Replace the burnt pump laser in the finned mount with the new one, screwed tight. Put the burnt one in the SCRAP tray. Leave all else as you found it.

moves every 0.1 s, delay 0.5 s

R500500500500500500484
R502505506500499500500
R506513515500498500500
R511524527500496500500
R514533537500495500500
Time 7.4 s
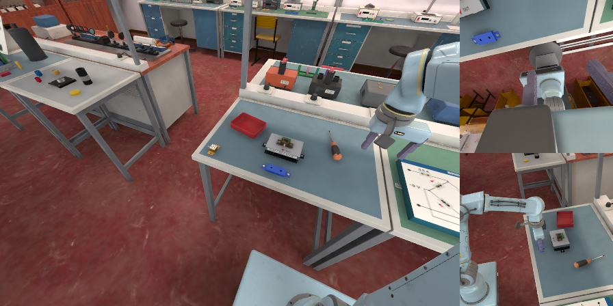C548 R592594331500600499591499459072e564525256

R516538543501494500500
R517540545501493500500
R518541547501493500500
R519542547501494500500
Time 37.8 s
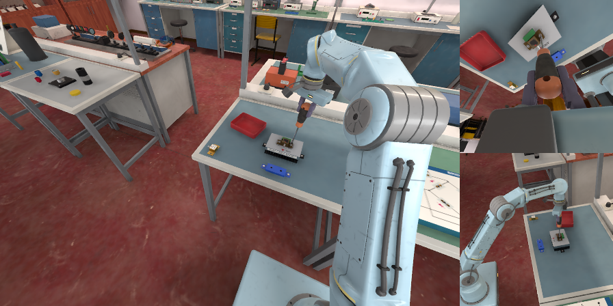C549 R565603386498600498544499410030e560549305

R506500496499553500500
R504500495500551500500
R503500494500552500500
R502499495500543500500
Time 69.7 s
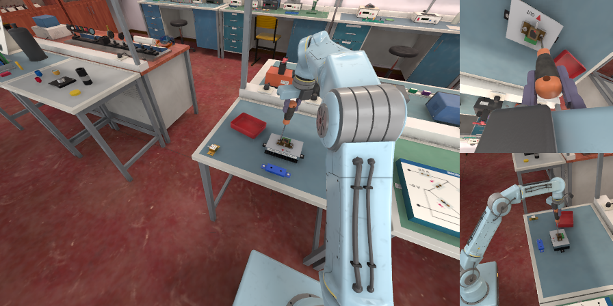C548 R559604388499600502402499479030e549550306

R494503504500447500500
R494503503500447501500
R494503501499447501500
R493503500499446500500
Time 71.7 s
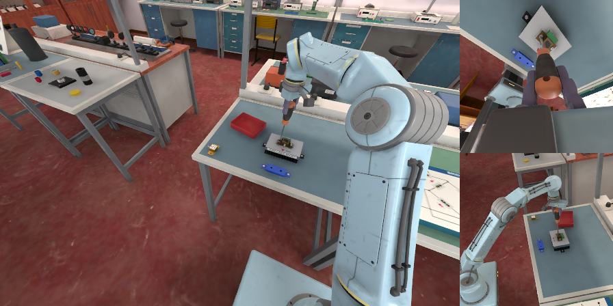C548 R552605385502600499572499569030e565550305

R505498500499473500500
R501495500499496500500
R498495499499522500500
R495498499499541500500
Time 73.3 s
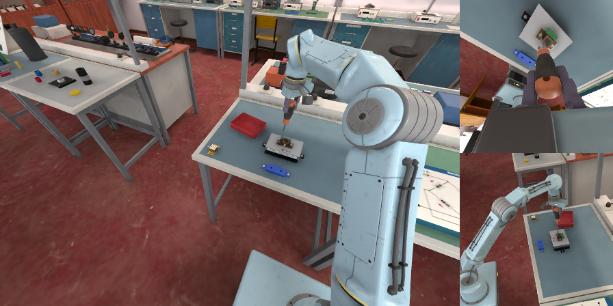C548 R551603387501600497599500515030e561552308

R505500504499552500500
R506500503499551500500
R507499501500552500500
R507501500500553500500
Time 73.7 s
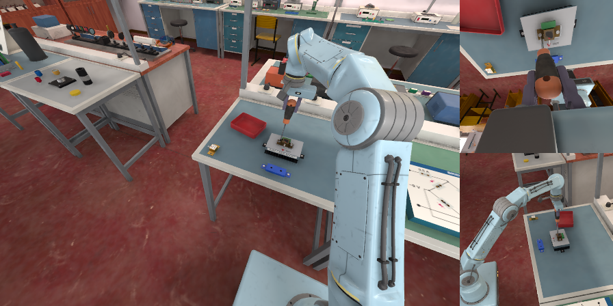C548 R552603390499600497584499446030e558554310

R507500498500552500500
R507500498499553501500
R505500497499552501500
R505500495499552500500e494494494
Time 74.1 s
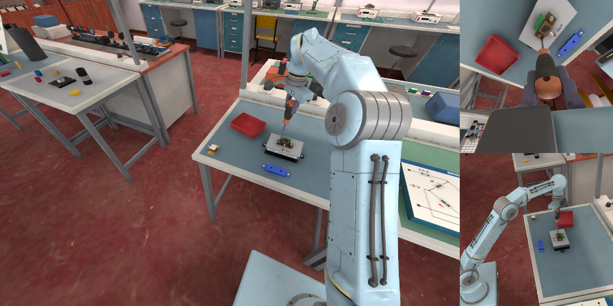C548 R554603391498600498520499402030e556554310

R503500494499552500500e493493492
R503500494500548500500e492494493
R501500497500529500500
hold
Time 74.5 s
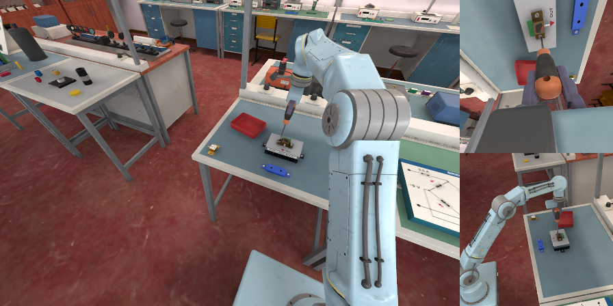C549 R557603390497600501436499424030e553552308

R501500500500501500500
hold
hold
R500504500
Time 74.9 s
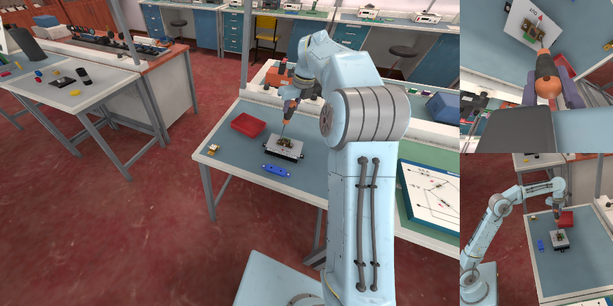C548 R559603388499600502403499475030e550550306

R500507500500495500500
R499505503500476500500
R497503505500457500500
R496503506500448500500
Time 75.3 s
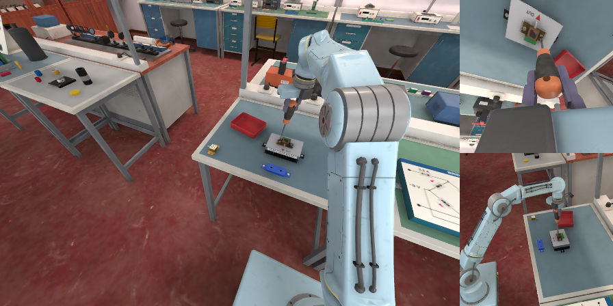C548 R559603388499600502402499478030e550550306

R495503505500447500500
R494503504500447500500
R493503502500447500500
R493503501500448500500
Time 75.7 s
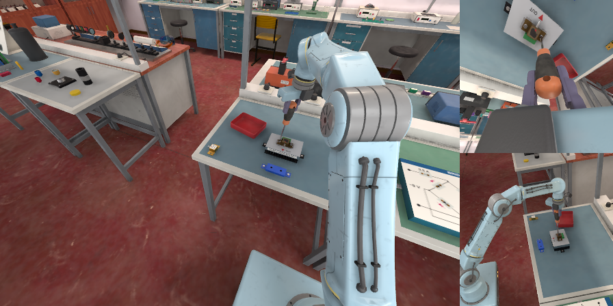C549 R558604390498600502415499447030e552551307

R493503500499447500500
R493503498499447500500
R494503496499445500500
R494503495499445500500
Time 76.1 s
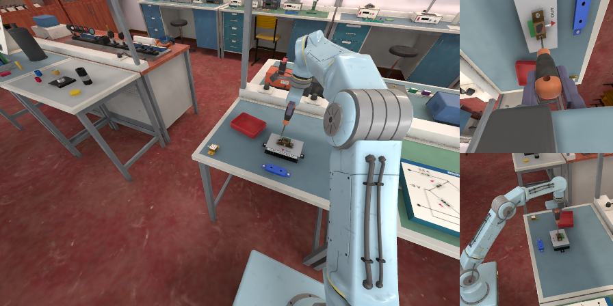C548 R555604391498600501489500401030e555553309

R495503494499444500500
R496503493499444500500
R498503492499445499500
R499503491499445499500e511497496
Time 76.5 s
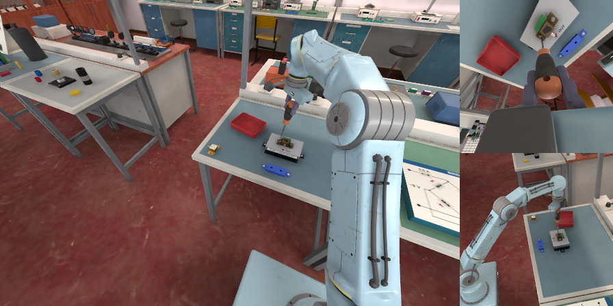C548 R553604391498600499555501417030e557554310

R501503491499445499500
R503503492499445499500
R504503493499445499500
R506503494499446499500
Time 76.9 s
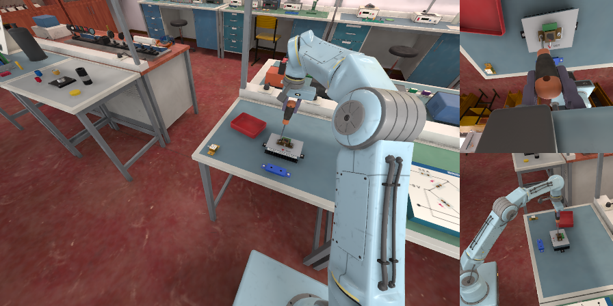C548 R551604388500600499600500496030e560552308

R507503495499447499500
R507503496499448499500
R507503497499448499500
R508503498500448499500
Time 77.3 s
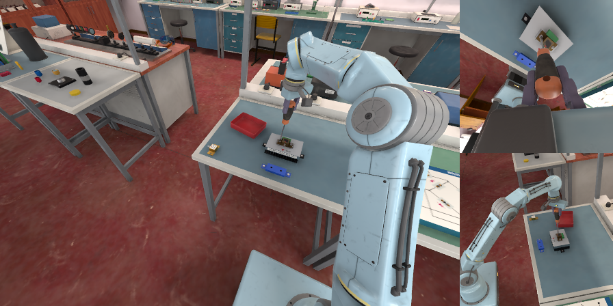C548 R552604386501600499578499563030e565550305

R507501499500455499500
R505497500499474499500
R501494500499498499500
R497496499499524500500
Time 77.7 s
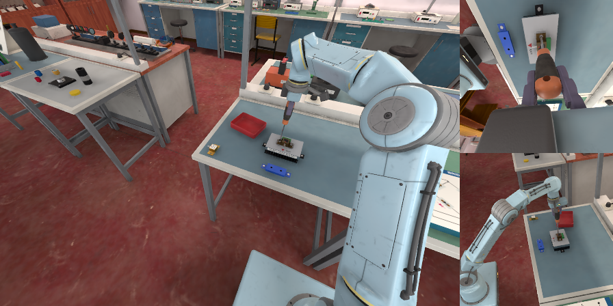C548 R554604384502600501500499600030e570549304

R494498500499543500500e493499502
R494500501499550500500e492500503
R494500502499552500500e490501503
R493500503499551500500
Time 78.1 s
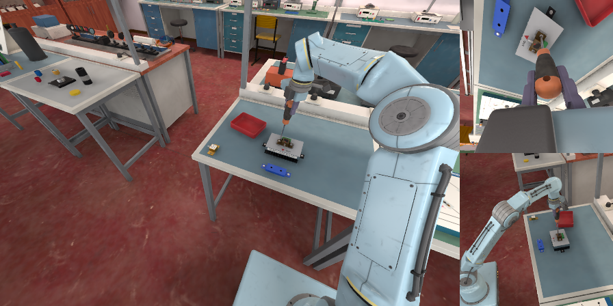C548 R556603384502600501477500597030e572550303

R494500505500553499500
R496501506500553499500
R497500506499553500500
R498500507499554501500
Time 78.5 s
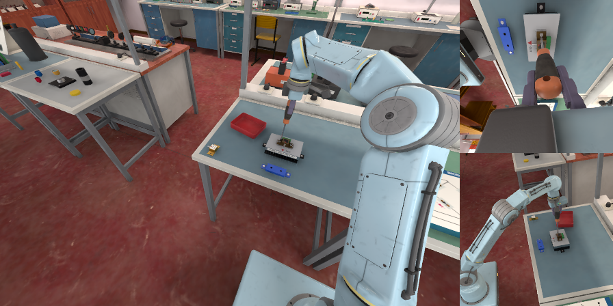C548 R553603384502600499541500591030e568550304

R499500507499554500500
R501500507499554500500
R503500507500554500500
R504500506500554500500
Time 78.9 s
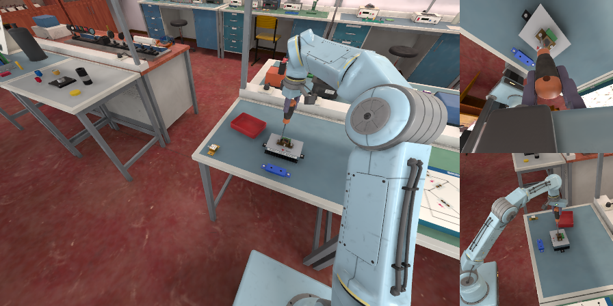C549 R551603387501600497597500523030e562551307

R505500505499553500500
R506501504499553500500e499503503
R506501502499553500500
R507500501499552500500
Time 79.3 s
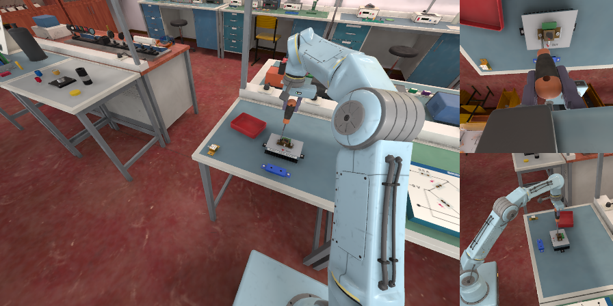C548 R552603390499600498583500444030e559553309

R506499500500552500500
R507500499500553500500
R507500497500553500500
R506500496499552501500
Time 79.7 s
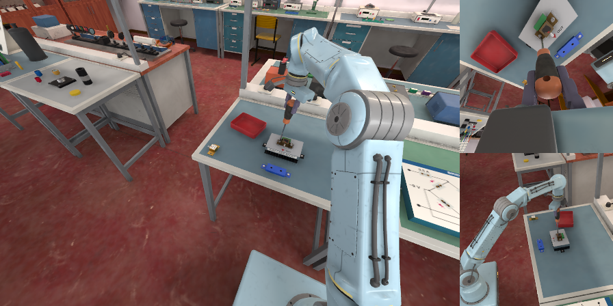C549 R554603391498600498527499404030e557554310

R504500495499551501500
R503500494500552500500
R502500495500546499500
R502499497500525500500
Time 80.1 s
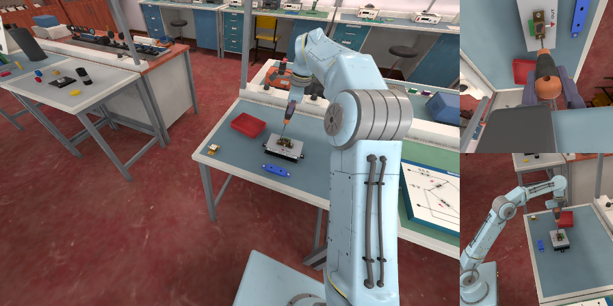C549 R557603391498600501449499414030e555553309

R501500499500508500500
hold
hold
R500504500
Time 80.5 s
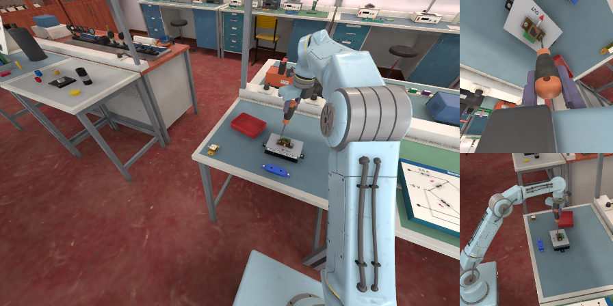C548 R558603388499600502403500475030e550550306

R499507500500496500500
R498506503500478500500
R498503505500459500500
R497503506500449500500
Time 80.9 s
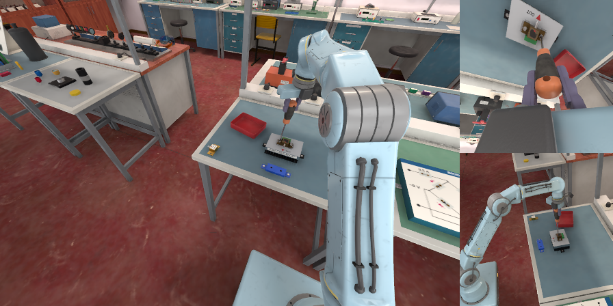C549 R559603388499600502402500478030e550550306

R495503505500447500500
R494503504500447500500
R494503503499447500500
R493503501499446500500
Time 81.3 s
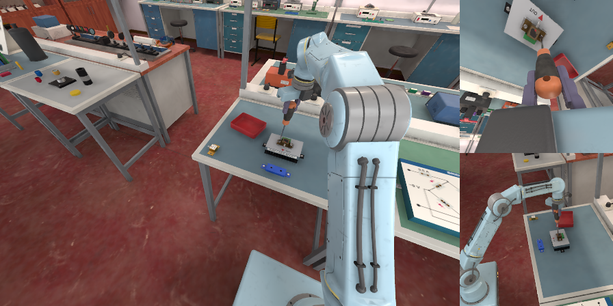C548 R558604390498600502419500441030e552551307

R493503500499447501500
R493503498499447500500e510504503
R493503497499447500500
R494503495499447500500
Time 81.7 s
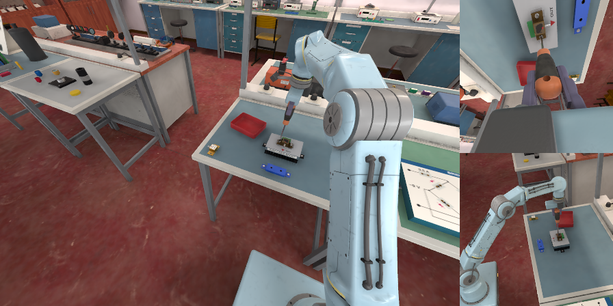C548 R556604391498600501476500403030e555553309

R495503494499446500500
R496503493499445500500
R498503492499444500500
R499503492499444499500
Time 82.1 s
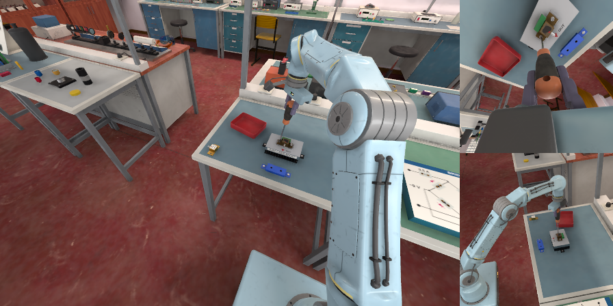C548 R553604391498600499553500415030e558554310

R500503492499445499500
R502503492499445499500
R504503492499445499500
R505503493499446499500
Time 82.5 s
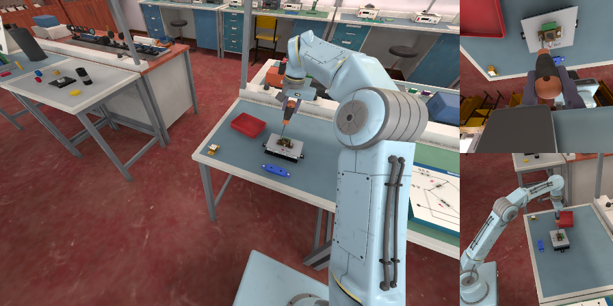C548 R551604388500600499600500492030e561552308

R506503494499446499500
R507503496499447499500
R508503497499448499500e515503499
R508503498499448499500
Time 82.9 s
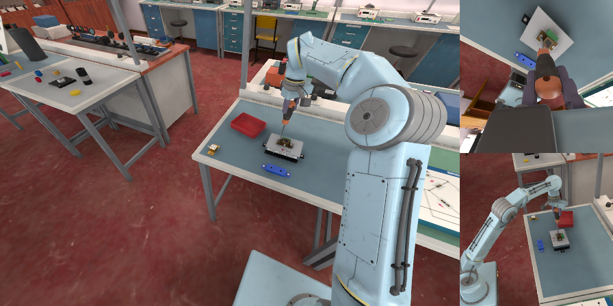C548 R551604386501600500580499559030e565550305

R508503499499452500500
R505503500499470499500
R502503500499489499500
hold
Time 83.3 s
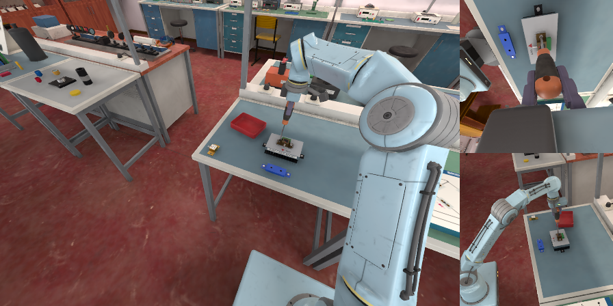C548 R554604384502600501514499599030e570549304

hold
R501498500
R501495500499503500500
R498495499499521500500
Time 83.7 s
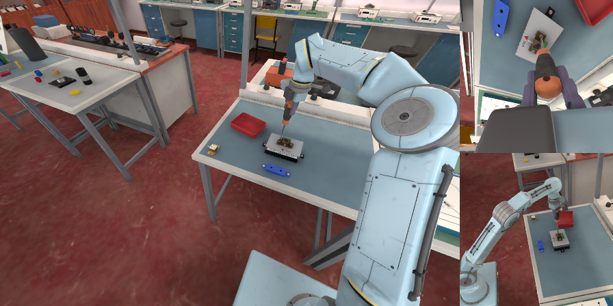C548 R556604384502600502469499595030e573550303

R494497499499540500500
R493499501499548499500
R494500502499550499500
R494500503499553500500
R495500504500552500500
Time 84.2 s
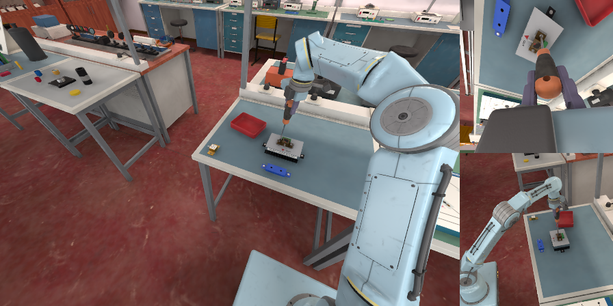C548 R555603384502600501482500598030e572550304

R496501505500553500500
R496500506500554500500e493505507
R497500507499553500500e494506508
R500501508499555500500
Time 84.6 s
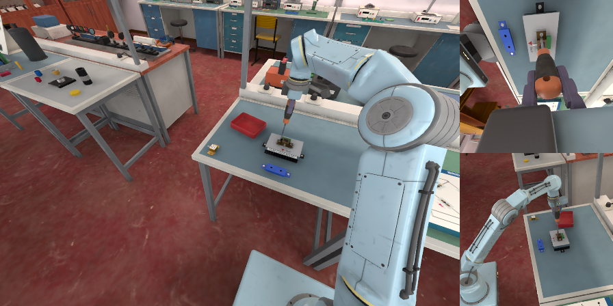C549 R553602384502600498546500589030e566550305

R501500507499555500500
R502500506499555500500
R503500506499555500500
R505501506499553500500
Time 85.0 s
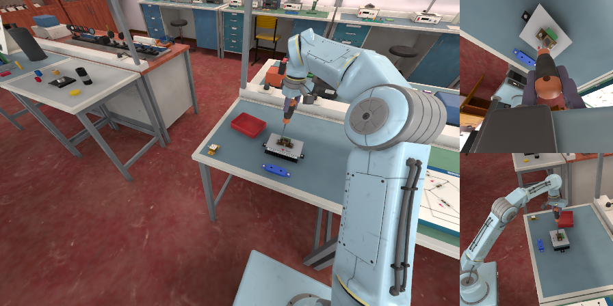C548 R551602387501600498596500528030e562552307

R506500505500553500500
R506500503500552500500
R506499501500552500500
R507500500499552500500
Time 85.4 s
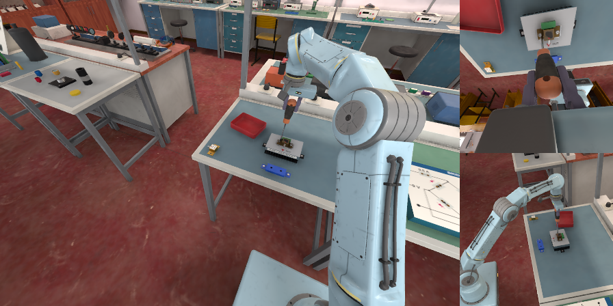C548 R552603390499600497585499448030e559554310

R507500499499552500500
R507501498499552500500
R505500496500551501500e497494494
R504500495500551500500e496493493
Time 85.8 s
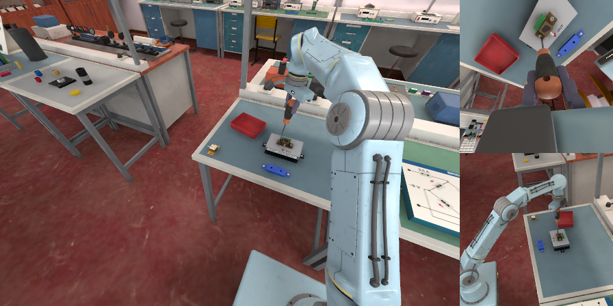C548 R554603391498600499521499402030e557554310

R504499494499550500500
R502500495499548500500
R502500496500532500500
R501500498500512500500
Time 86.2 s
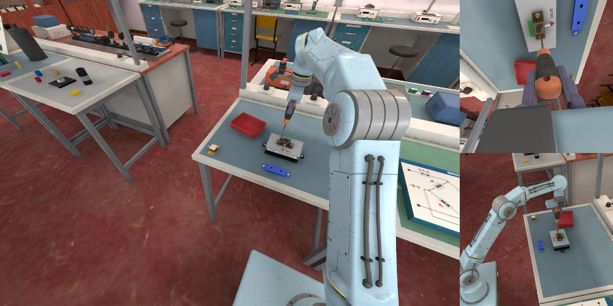C548 R557603391498600500445499416030e554552308

hold
hold
R500504500
R500507501500496500500
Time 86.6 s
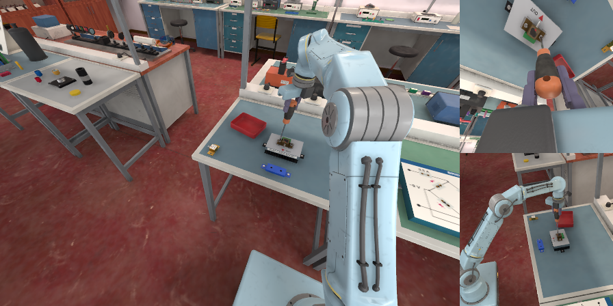C548 R558603388499600501404499473030e551550306

R498505503500478500500
R497503505500458500500
R496503506500449500500
R495503505500447501500
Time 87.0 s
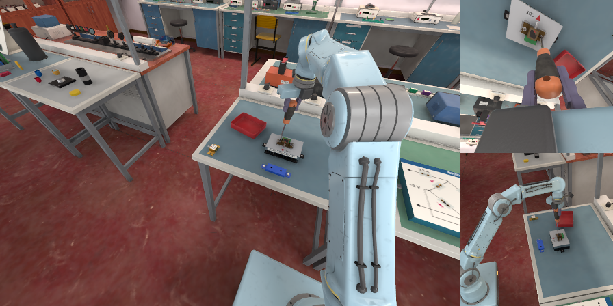C548 R559603388499600502402499478030e551550306

R495503504500447501500
R493503502500447501500
R493503501500447500500
R492503500500447500500
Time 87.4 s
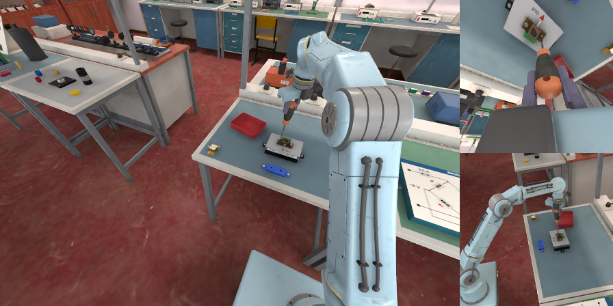C548 R558604390498600502420500440030e554552308

R493503499499447500500
R493503497499446500500
R494503495499446500500
R495503494499446500500
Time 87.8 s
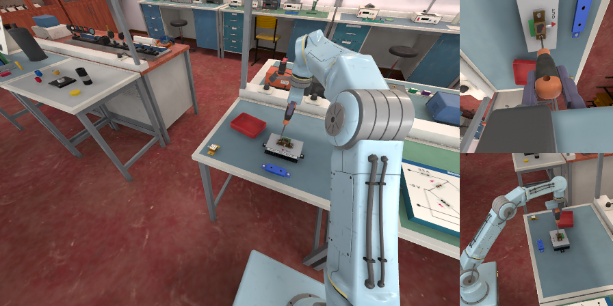C548 R556604391498600500486500401030e556553309

R496503493499445500500
R497503492499444500500e511498497
R499503492499445500500
R501503492499445499500
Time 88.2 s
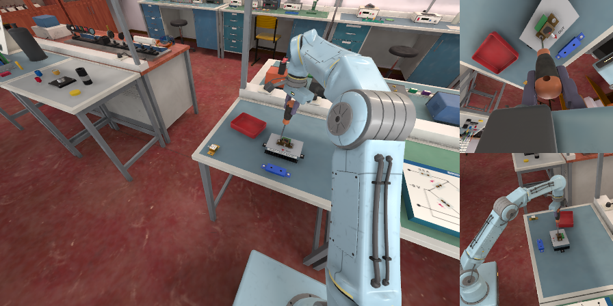C548 R552604391498600499569500428030e558554310

R502503492499445499500
R503503492499445499500
R505503493499446500500
R506503494499447500500
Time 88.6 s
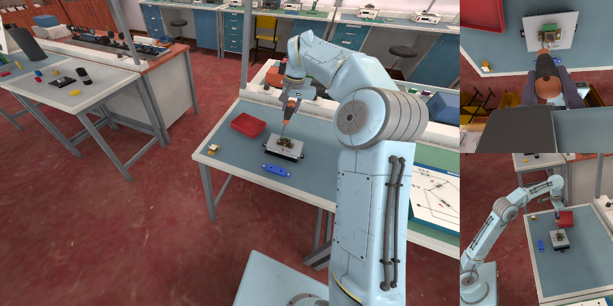C548 R551604388500600498600500492030e562552308

R507502495499447499500
R507502497500447499500
R508502498500449499500
R507502500500453499500e513504500
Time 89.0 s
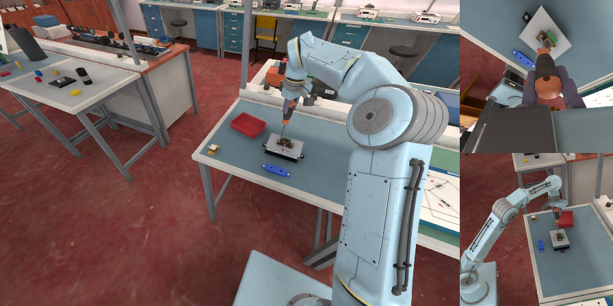C548 R552604385501600499566500575030e566550305

R505502500499470499500
R503502500499489500500
hold
hold
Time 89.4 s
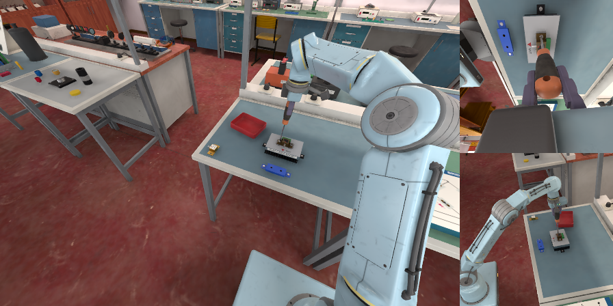C548 R554604384502600501504499600030e571550304

R501498499
R501494500
R504489500499503502500
R508487499498507504500
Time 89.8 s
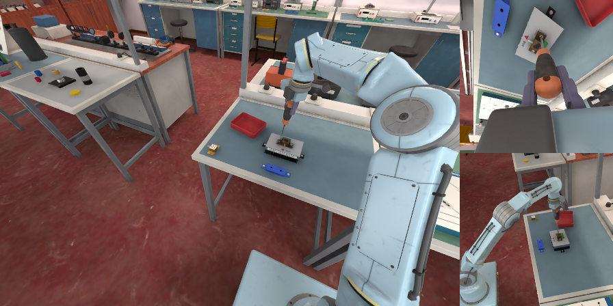C548 R556604384501600502468499595030e574550304

R517490495497511508500
R527495489497514511500
R540501480498518514500
R548506471499521516500
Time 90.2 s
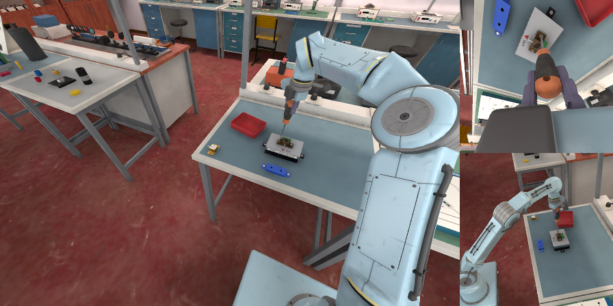C548 R556602384501600501469499595030e573550304

R550508466500522517500
R547509464501522517500
R541511466502520515500
R531515472503516512500
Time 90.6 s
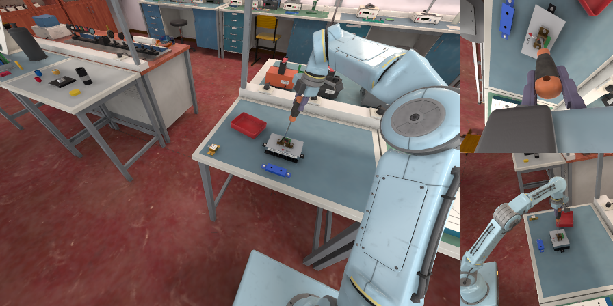C549 R568599379484599498491500600030e583549298

R521521479503513510500
R511530486502510507500
R506534491502508505500
R503530495502506504500
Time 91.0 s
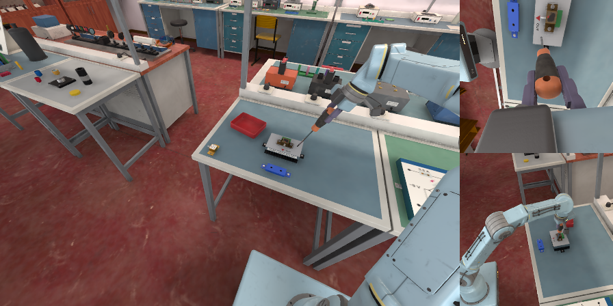C548 R586603366464593507520500598030e597543280

R502521497501503503500
R501514499500501501500
R500509499
hold
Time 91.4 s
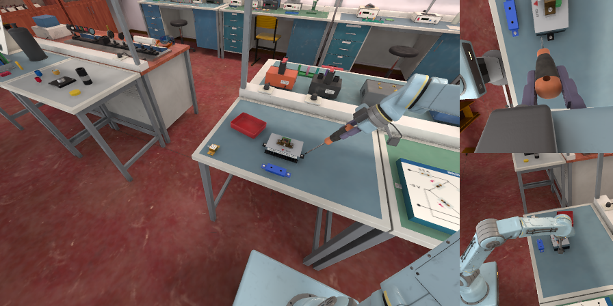C549 R595616357453586520539500592030e604543272

hold
hold
R502501499
R505504498
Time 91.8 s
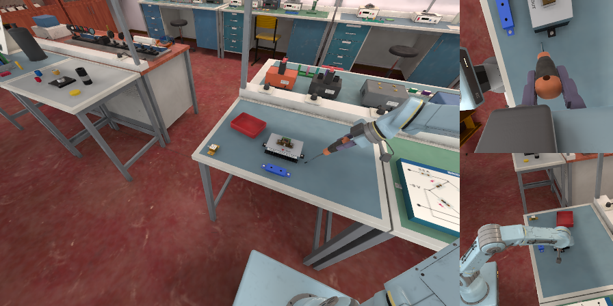C548 R595623356452585522542501591030e607545272

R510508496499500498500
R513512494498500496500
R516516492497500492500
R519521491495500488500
